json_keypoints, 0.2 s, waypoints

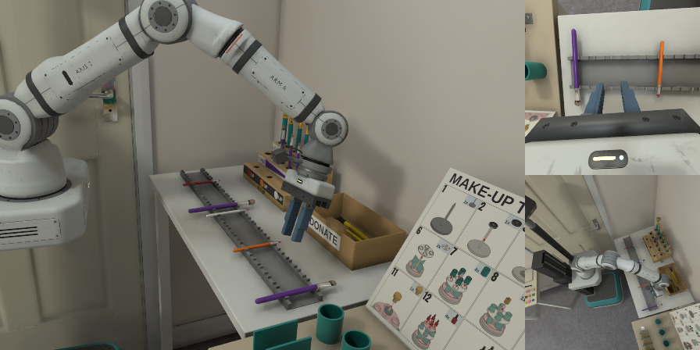R 582 -295 93, -32 -14 -94, -21 98 -7, 26. Camera 259 -1057 522, 29 89 -35, 95 -30 4
{"arm": {"points": [620.4, -278.6, 205.7, 586.5, -317.7, 95.0, 576.8, -272.5, 91.7]}}

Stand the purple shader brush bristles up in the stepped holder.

{"arm": {"points": [625.3, -332.7, 188.1, 575.4, -369.5, 82.8, 567.4, -323.9, 80.9]}}
